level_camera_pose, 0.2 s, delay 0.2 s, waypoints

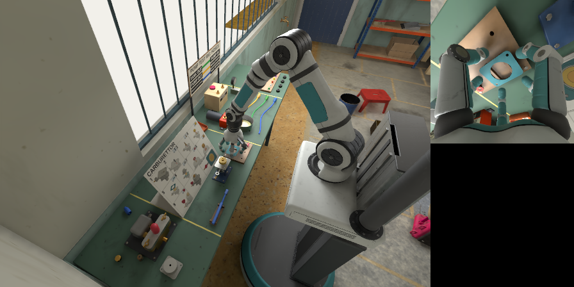R 84 901 804, 0 100 0, -90 1 43, 85, tips 0 -50 147, 48 -16 146, 30 41 146, -30 41 146, -48 -15 147. Base. Camera 935, -1 73 68, 100 1 0
R521725451500600500410501543085t500500500i500500500m500500500r500500500l500500500 B500500500

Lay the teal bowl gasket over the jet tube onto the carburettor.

R521725451500600500409501542072t500508500i493502500m496494500r504495500l507502500
